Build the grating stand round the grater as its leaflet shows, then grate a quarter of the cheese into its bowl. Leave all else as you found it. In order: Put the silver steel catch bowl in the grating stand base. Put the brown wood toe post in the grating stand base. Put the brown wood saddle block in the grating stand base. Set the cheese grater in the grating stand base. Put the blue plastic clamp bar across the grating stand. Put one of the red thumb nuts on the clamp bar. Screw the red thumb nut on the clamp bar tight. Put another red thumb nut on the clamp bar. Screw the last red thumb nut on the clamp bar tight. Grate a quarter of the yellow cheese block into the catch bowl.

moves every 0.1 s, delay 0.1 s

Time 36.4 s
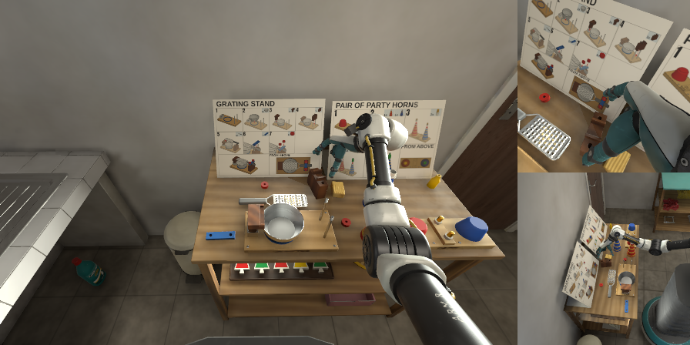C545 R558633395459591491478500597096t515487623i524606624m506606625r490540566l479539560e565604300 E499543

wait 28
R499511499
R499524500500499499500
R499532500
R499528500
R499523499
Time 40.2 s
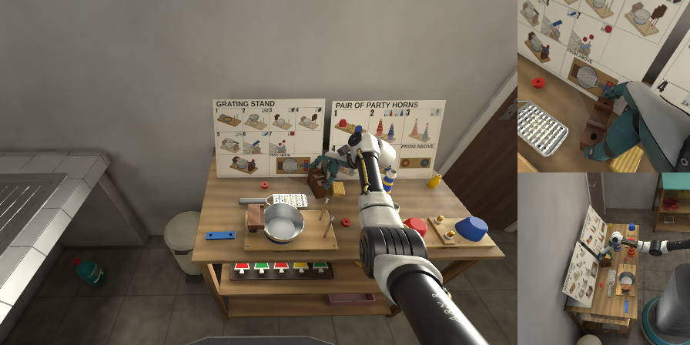C545 R558651395459591490476500597090t515496624i524601625m506602625r490540566l479539560e564605300 E499543

R499499498t500510501i500497501m500497500
Rt500525501i499491502m500493501r500500498l500500498
Rt501538498i499483502m500486500r500500497
Rt502540497i499479502m499481500r500500497l500500497
Rt502538497r500500497
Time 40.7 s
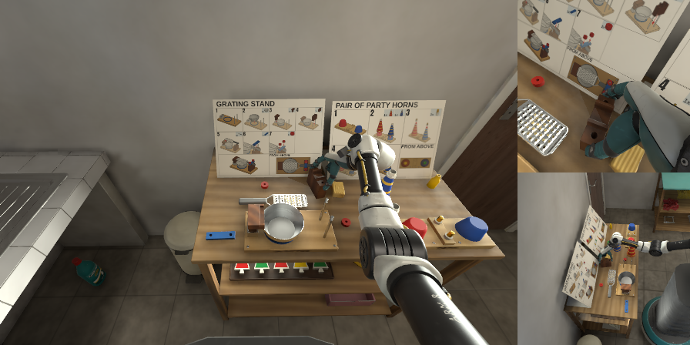C545 R558652395459591490476500597086t515499624i524600625m507600625r490540565l479539558e564605300 E499543

Rr500500497l501501498
Rr500500497l501501498
Rr500500497l500501498
hold
R499495499r500501497l500500498
R499489499
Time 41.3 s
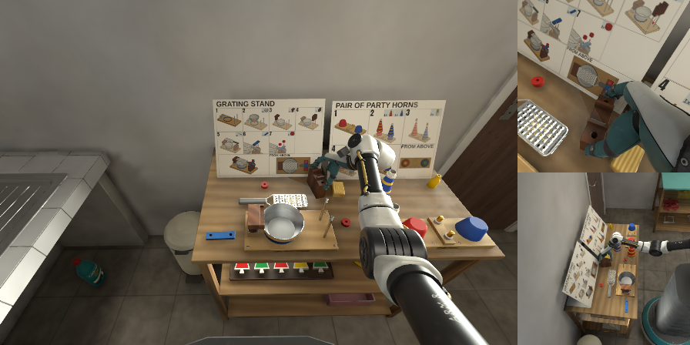C545 R558652395459591490477500597086t515499624i524600625m506600625r490540559l479541554e564605300 E499543

R499480498l500501498
R499471497
R499463494500502500500r499501499l500501499
R499452492500504500500
R498446488500505500500
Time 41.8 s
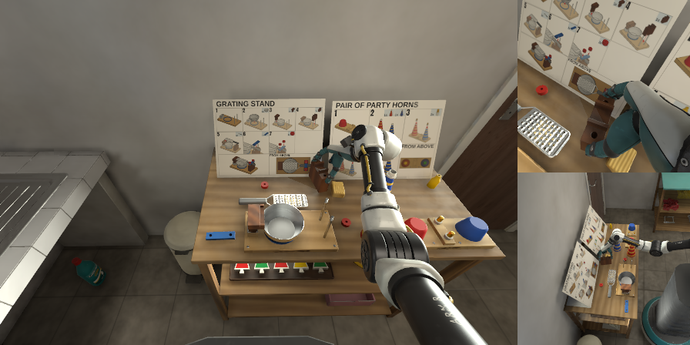C545 R558640394459591491478500598086t515499624i524600625m506600625r490541557l478542552e564607299 E499543

R498443485500504500500r500502499l500500499
R497444480500504500500
R497446474500505500500
R497455464500505500500
R496468454499505500500
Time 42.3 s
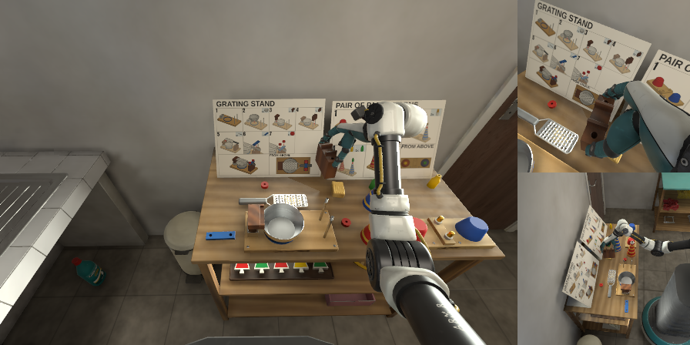C545 R558614385459591495487499599086t515499624i524600625m506600625r490543556l478542551e567609296 E499543

R495481446499504501500
R495491442499504501500
R495498441499504501500
R495504444499505500500
R495512456
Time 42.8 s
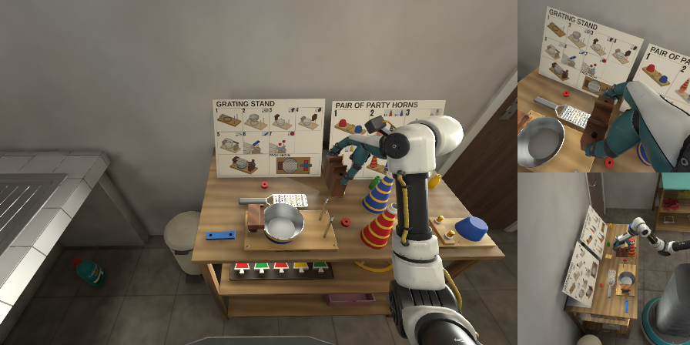C545 R556607358458591499496500600086t515499624i524600625m506600625r490543556l478542551e576620281 E499543

R496523475499502500500
R497524490
R498514498500500501500
hold
hold
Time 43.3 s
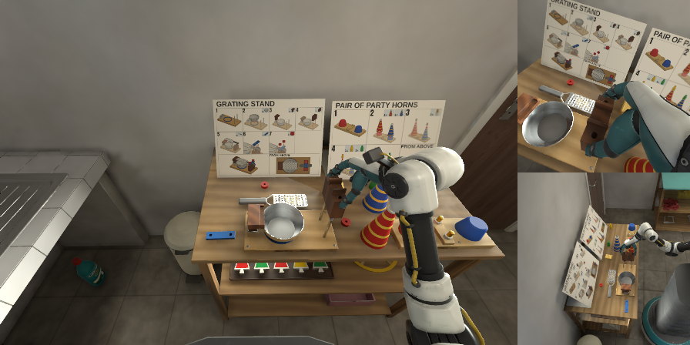C545 R555616349458591500499500600086t515499624i524600625m506600625r490543556l478542551e581627266 E499543

hold
R499500498500500502500
R499502498500500504500
R499504498
R499505499
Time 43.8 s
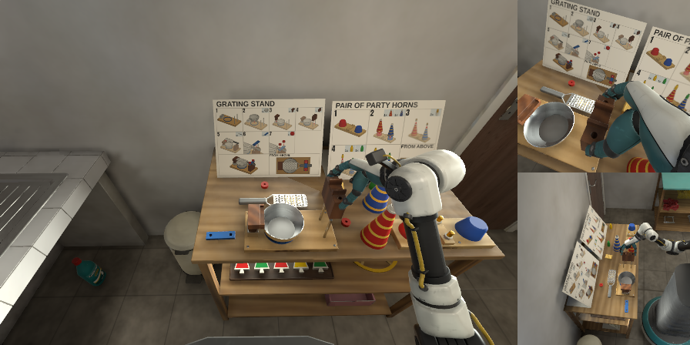C545 R555617349455589499499500600086t515499624i524600625m506600625r490543556l478542551e584626264 E499543

R498505500
R498505500
R499504499
R499504499t503537497i498479502
R499504499
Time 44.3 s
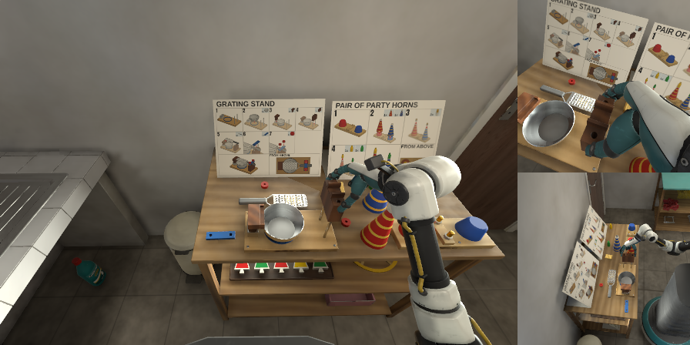C545 R555620349454589499499500600086t515499624i524600625m506600625r490543556l478542551e584627262 E499543

R499504499
R499504499
R499504499
hold
R499500499
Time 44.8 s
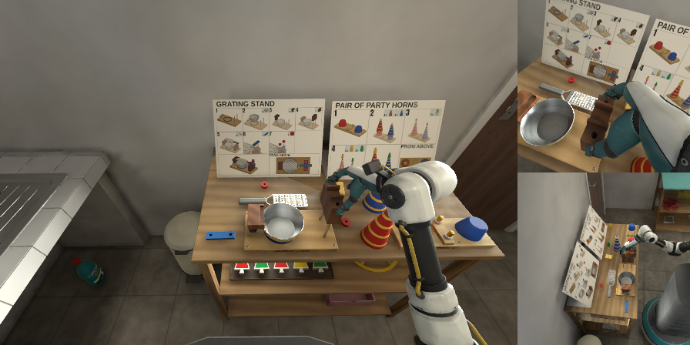C545 R555623349454589499499500600086t515499624i523600625m506600625r490543556l478542551e583628260 E499543

hold
hold
R499507499
R499515499
R498521499
R498520499
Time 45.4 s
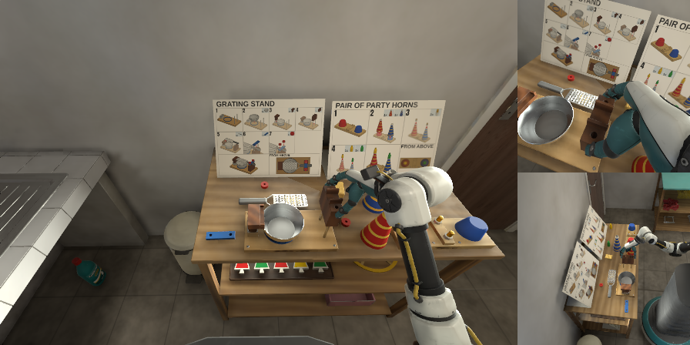C545 R555627349454589500499500600086t516499624i523600625m506600625r490543556l478542551e582629259 E499543

R499520499
R499520499
R499520499
R499519499
R499519499
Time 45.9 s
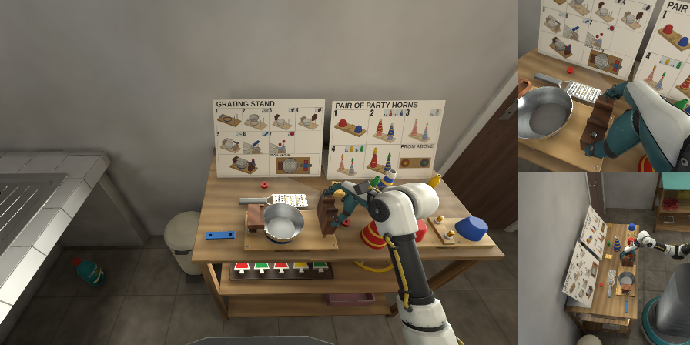C545 R555638349454589500499500600086t516499624i523600625m506600625r490543556l478542551e579632254 E499543

R499519499t501537497i499478502m501481499
R498517499
R499514499
R499507499500501500500
hold
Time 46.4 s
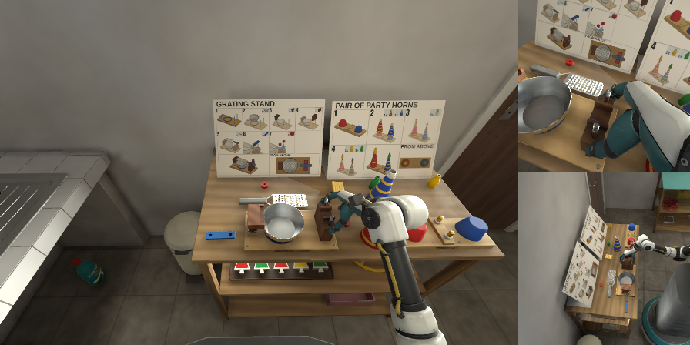C545 R555647349454589500499500600086t515499624i524600625m507600625r490543556l478542551e576634251 E499543

hold
Rt501528499i499484502m499486500
R499498499t500510501i500495501m500495500
Rt500499500i500501500m500501500
Rt500497500i500503500m500503500
Rt500495500i499501501m500504500
R499497500t500489498i500504499m500505500r500498504l500499504
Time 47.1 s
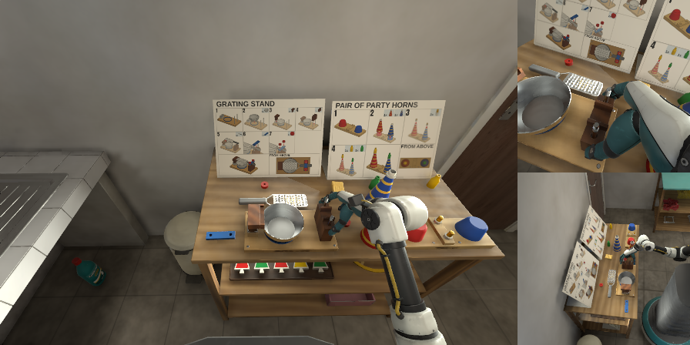C545 R555647349454589500499500600092t515496624i524603625m507603625r490543556l478542551e576634250 E499543

R500492500t500492498i500504499r500499503l500499503
R502487500t501496499i500503499m499501500r500498507l501498506
R504480499500499500500i500501500r500499504l501499503
R505474499501497499500i500498500r500500504l500500503
R505465499503492498500r500500502l500500502
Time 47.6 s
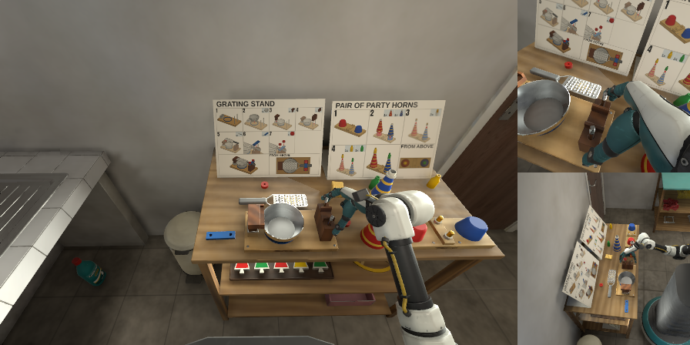C545 R556642349454589499499500600096t515487623i524607624m506607625r490541563l478540557e578633251 E499543

R505459499504487497500r500500502
R506452498506483496500r500500502
R506451497506481495500t500511502i500497500m500493500r500499502l501499502
R506451497506481495500t500518502i500491500m500487501
R506452497506481496500m500487500
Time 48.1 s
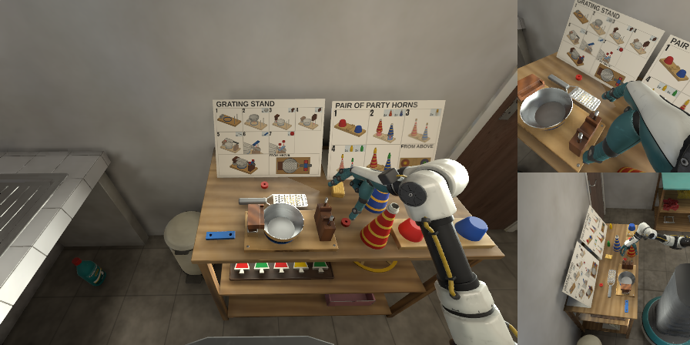C545 R560621348461592496473492596092t516493624i523598627m506602625r490540566l479539559e594622258 E499543

R509453496506481496500t499511500i500495498m500488500
R513453494507481496500t499511500i500493499m500488500
R520460490507481495500t500513500i500490500m500488500
R528467487507481495500i500488500m500488500
R535480484506482496500t500502500i500489500m500495500
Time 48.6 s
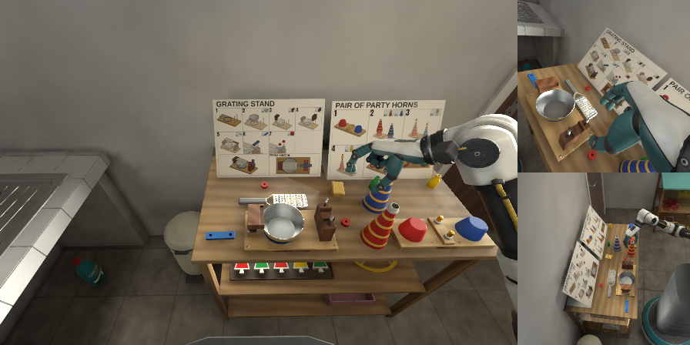C545 R567600345471596496443486581053t515515625i523584626m506581625r490540566l479538560e610603264 E499543

R539490482506482496500t500502500i500496500m500495500
R537497483505483496500m500498500
R532498486505485496500t501513498i500495499m500493498r500501498l500501498
R518498492503491498500t500505499i500496499m500497499r500500499l500501499
Rt500498500i500499500m500501500r500500501
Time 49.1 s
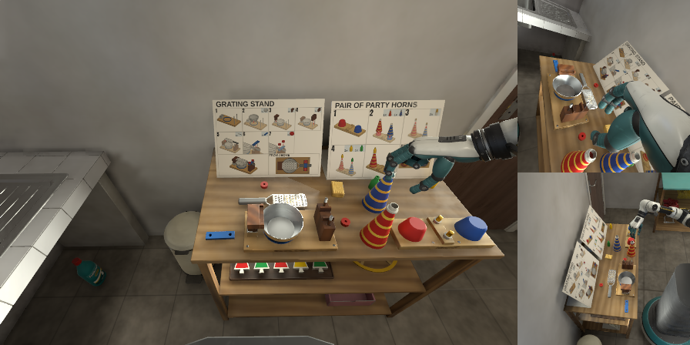C545 R585597338478598498422484560035t516524624i523574625m506573624r490540565l479539559e624581253 E499543

R499499499r500500501l500500501
hold
hold
B500499502
B499497507
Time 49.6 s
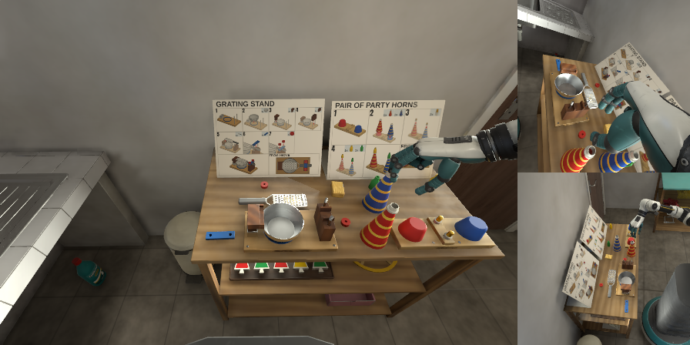C545 R586597338478598498421484559041t515519624i523575625m506575625r490540566l479539560e625579252 E499543

B497494515
B496491523
B495488531
B494485539
B493483546
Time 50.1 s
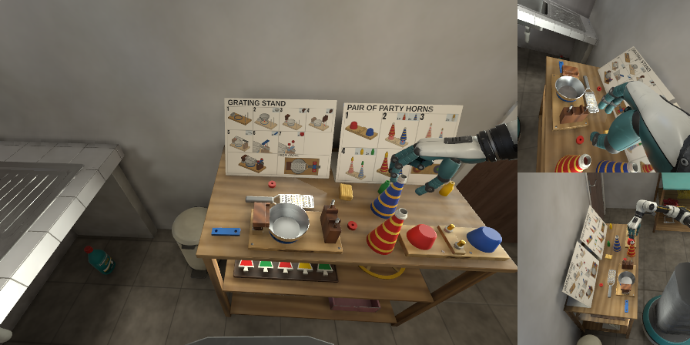C545 R586597338478598498421484559041t515519624i523575625m506575625r490540566l479539560e625579250 E499543

B492480553
B492477559
B491474565
B490473570
B489471576
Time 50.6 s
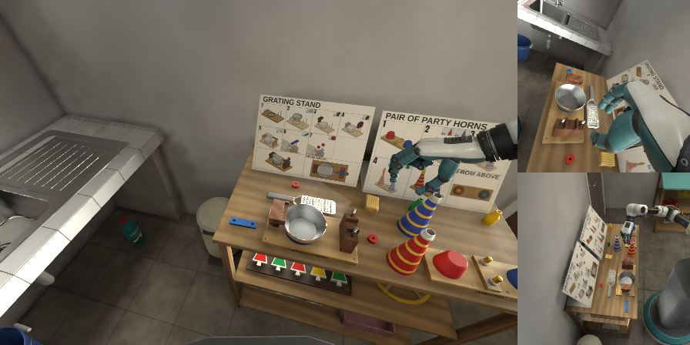C545 R586597338478598498421484559041t515519624i523575625m506575625r490540566l479539560e624579249 E499543

B489469579
B489468581
B489467585
B488466586
B488466587
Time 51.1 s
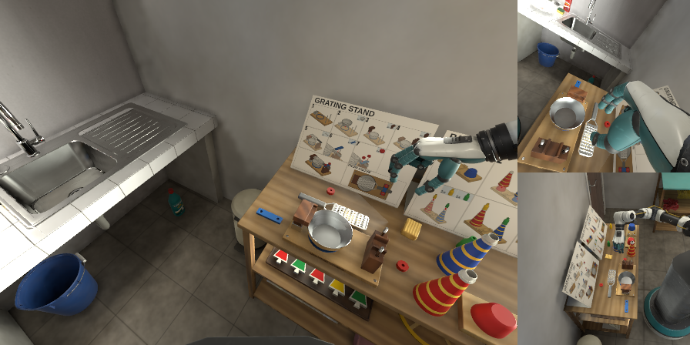C545 R586597338478598498421484559041t515519624i523575625m506575625r490540566l479539560e624579249 E499543

B488466587
B489466587
B489467584
B489468582
B489469580
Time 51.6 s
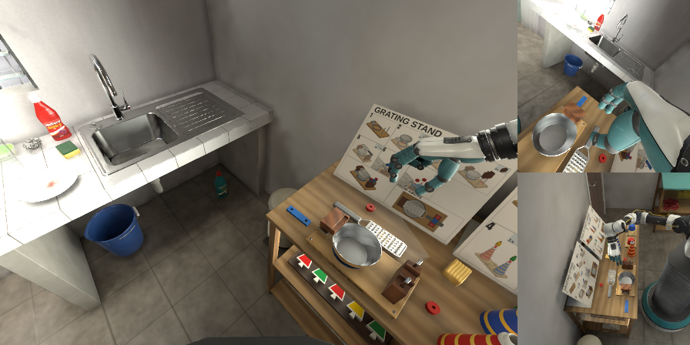C545 R586597338478598498421484559041t515519624i523575625m506575625r490540566l479539560e624579249 E499543

B489471576
B490473570
B490475566
B491476561
B492479554
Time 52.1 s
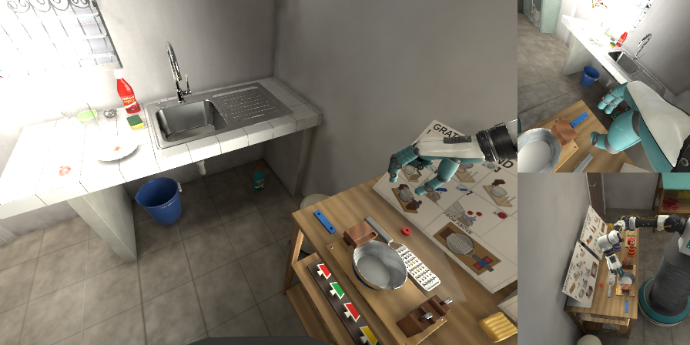C545 R586597338478598498421484559041t515519624i523575625m506575625r490540566l479539560e624579250 E499543

B493482547
B494485540
B495487533
B496491524
B498494516
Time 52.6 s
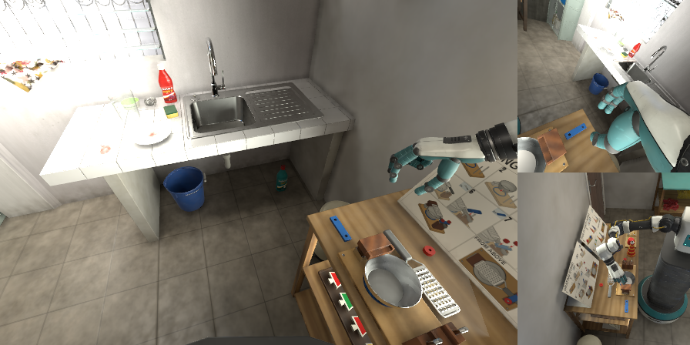C545 R586597338478598498421484559041t515519624i523575625m506575625r490540566l479539560e624579251 E499543

B499497508
hold
hold
R506509495502494498500
R514521491504487497500
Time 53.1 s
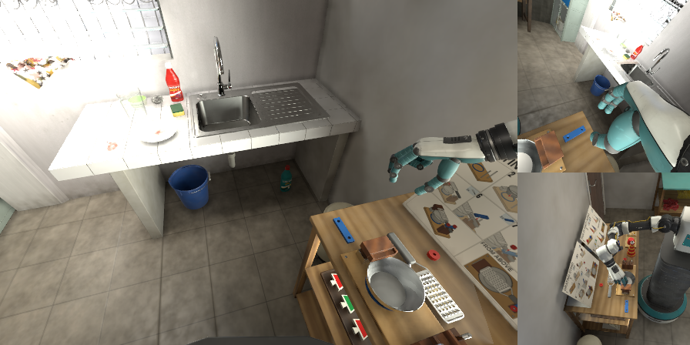C545 R586597338479598498421484559041t515519624i523575625m506575625r490540566l479539560e625579252 E499543

R518528489506483496500
R518528489506483496500
R518528489506483495500
R518529488506483495500
R518529488506482495500
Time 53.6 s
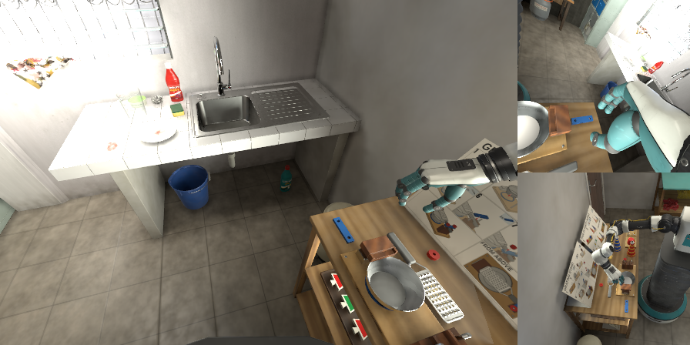C545 R595611333486599503407486533041t515519624i523575625m506575625r490540566l479539560e626578248 E499543

R518529488506482495500
R518529488506483495500
R518529488505483495500
R518529488505483495500
R517529489506482495500
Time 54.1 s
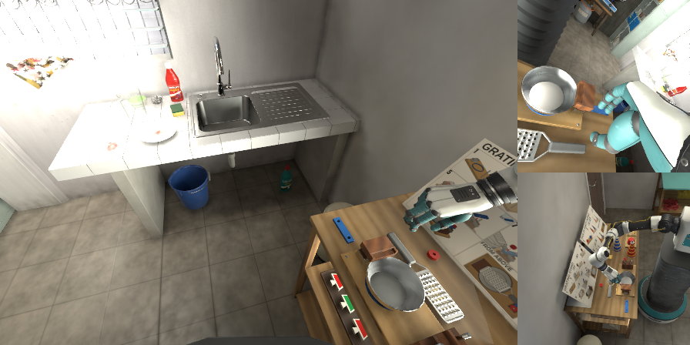C545 R605627327491599509400491502041t515519624i523575625m506575625r490540566l479539560e625582247 E499543

R516530490506482495500
R514532491506483495500
R509531494504488496500
R505528497502493497500
R502517499
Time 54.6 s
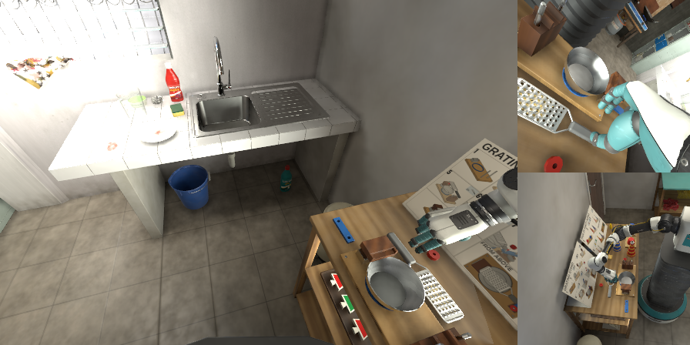C545 R613643324495599516403499476041t515519624i523575625m506575625r490540566l479539560e621591248 E499543

hold
R499499499
hold
R499498499
R499505501
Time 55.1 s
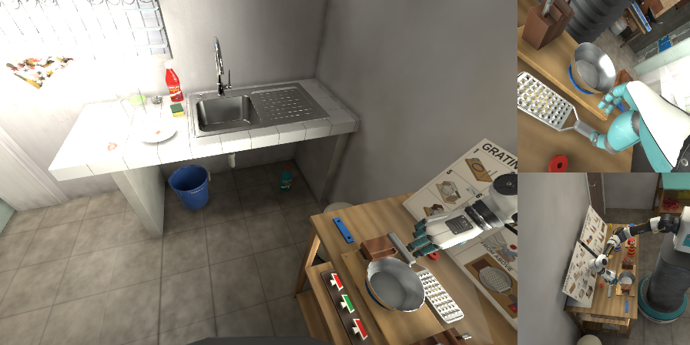C545 R613646324496599517403500475041t515519624i523575625m506575625r490540566l479539560e619595249 E499543

R499517503
R497527505500499500500
R498529505
R498526503
R498521502
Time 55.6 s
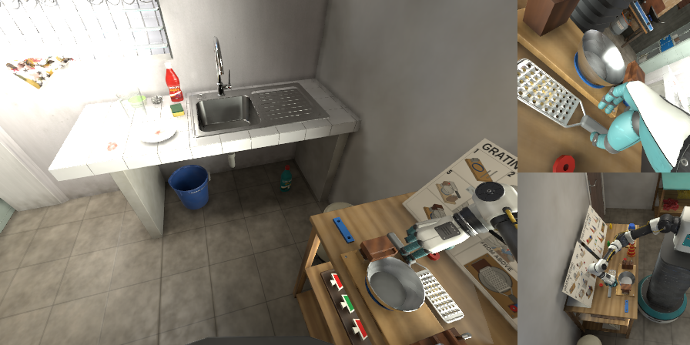C545 R613657325495599516403500474041t515519624i523575625m506575625r490540566l479539560e614603252 E499543

R498516501t500506500i500495500m500496500
R498513500
R499508500t500506500i500495500m500496500
R499503500t500505500i500495500m500496500
Rt500504500i500495500m500496500
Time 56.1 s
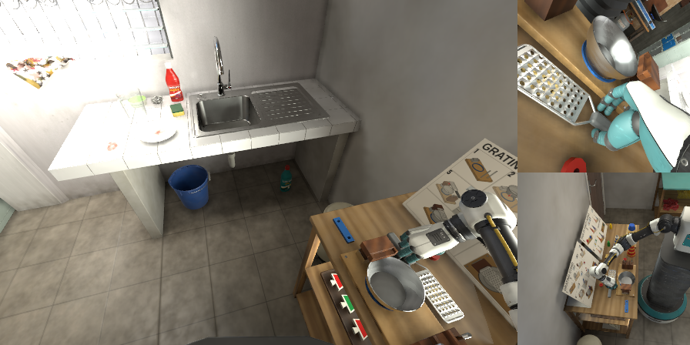C545 R612664326495599516403500474030t515525624i523570625m506571625r490540566l479539560e609608255 E499543

Rt500504500i500495500m500496500
Rt500504500i500494500m500496501
Rt500504500i500494500m500496501
Rt500499500i500493500m500498500
Rt500502499i500497499
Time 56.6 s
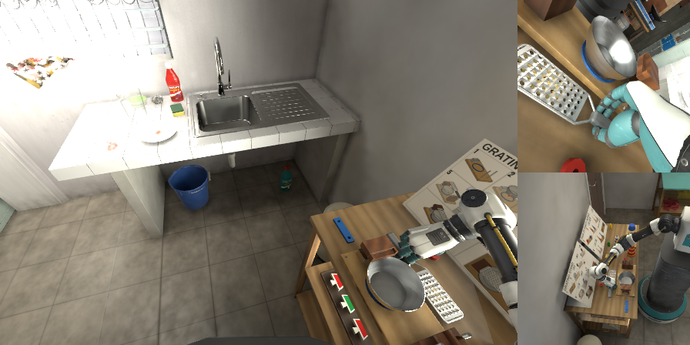C545 R613664326495599516403500474022t515529625i524566626m506566626r490540566l479539560e610608255 E499543

Rt500510497i500495498m500496498r500500499l500500499
Rt501518495i499492497m500493497r500500497l501500497
Rt502520494i499490497m500491497
Rr500500497l501501497
Rm500491496r500500497l500500498
R500499499r500500497l500500498
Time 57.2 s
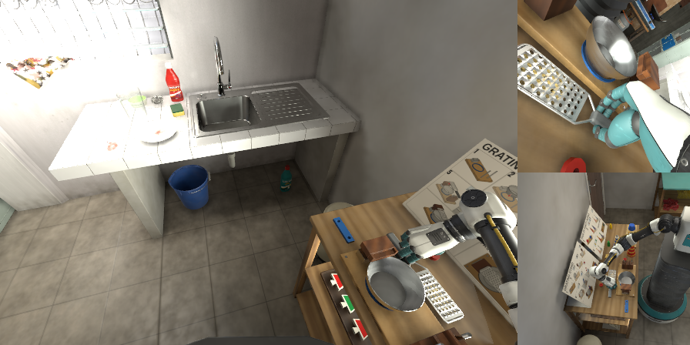C545 R613664326495599516403500474019t515531624i524565626m506565625r490540563l479540556e609608255 E499543

R500493499r500500497l500500498
R500486500
R500476503i498490497m499491497r500501497l500501498
R499469505t501513496i499493498m499494498l500501498
R500459512499500500500t501515496i499492498m499493498l500501498
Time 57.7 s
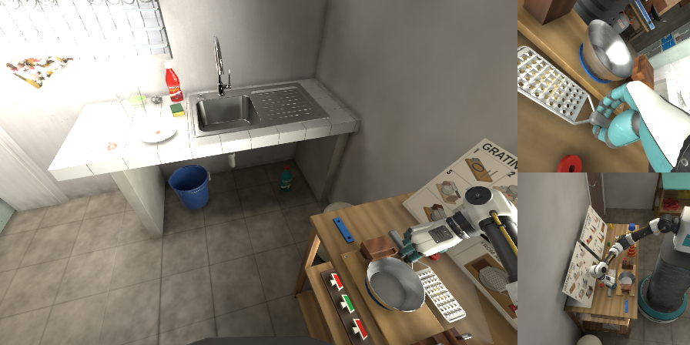C545 R613660327496599516403500474019t516530624i524564625m507564625r490540559l479540553e611606254 E499543

R501454518498501500500t501517494i499491497m500492497r499501498
R501460519498508499500t502519494i498490497m500491497l500501499
R501470515497515499500r500501499
R500478511497519499500r500502499
R500480510498520499500
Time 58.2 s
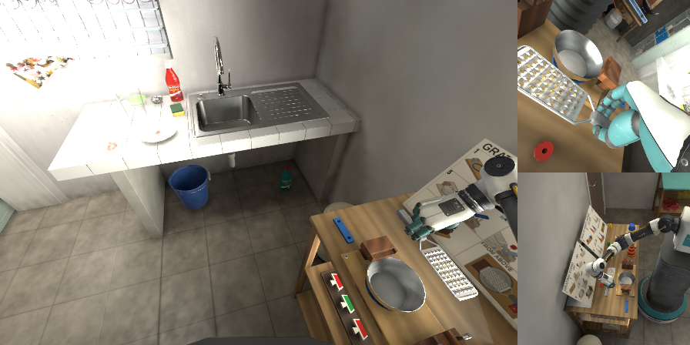C545 R614642334498599514401500484019t516531624i524564625m507564625r490542556l478542551e613601260 E499543

R500482510499520499500
R500483510499520499500
R500483510499520498500
R500483510498520498500
R500482510498520498500
